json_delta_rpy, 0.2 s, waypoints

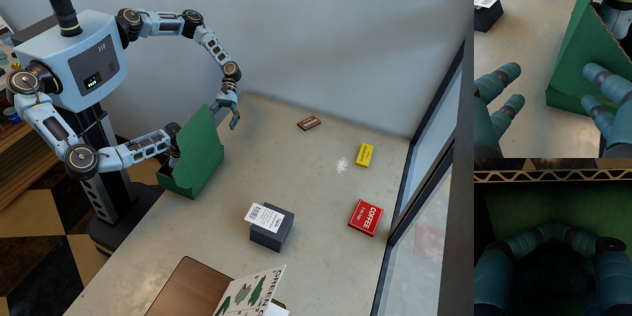R 443 -36 17, 1 0 -100, -1 100 0, 0, tips 18 -4 130, 19 6 130, -19 5 130, -19 -5 130. L 506 167 155, 24 -84 -50, -96 -27 0, 58, tips 19 36 131, 19 -38 131, -19 -38 131, -19 39 131. Base. Camera 1007 -689 1024, -31 61 -73, 89 46 0

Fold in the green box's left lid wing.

{"right": {"position": {"x": -0.2, "y": -1.4, "z": -13.0}, "rotation": {"roll": 0.0, "pitch": 0.3, "yaw": -0.1}, "thumb": {"thumb_x": 0.0, "thumb_y": 12.2, "thumb_z": -5.9}, "index": {"index_x": 0.0, "index_y": -18.6, "index_z": -9.9}, "middle": {"middle_x": 0.0, "middle_y": -19.4, "middle_z": -10.4}, "ring": {"ring_x": 0.0, "ring_y": 19.3, "ring_z": -10.0}}, "left": {"position": {"x": -2.1, "y": -27.0, "z": 3.7}, "rotation": {"roll": 0.0, "pitch": 0.1, "yaw": 2.6}, "grip": 0.28, "thumb": {"thumb_x": 0.0, "thumb_y": -11.2, "thumb_z": -1.5}, "index": {"index_x": 0.0, "index_y": 19.4, "index_z": -2.5}, "middle": {"middle_x": 0.0, "middle_y": 19.4, "middle_z": -2.5}, "ring": {"ring_x": 0.0, "ring_y": -18.4, "ring_z": -2.5}}, "base": {"forward": 0.1, "left": 0.0, "turn_left": 0.0}}
